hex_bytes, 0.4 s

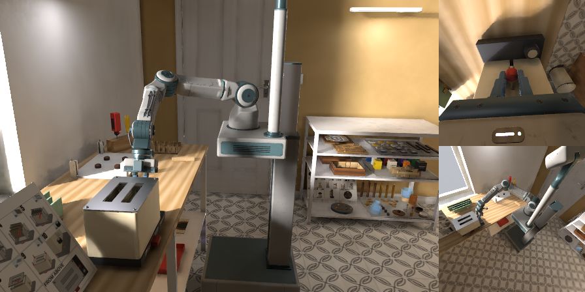R -275 512 1115, -3 94 -35, 100 0 -7, 22. Base. Camera 623, 0 29 96, 100 -1 0

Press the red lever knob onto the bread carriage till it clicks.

7CC80A77E800800800FFF800800800
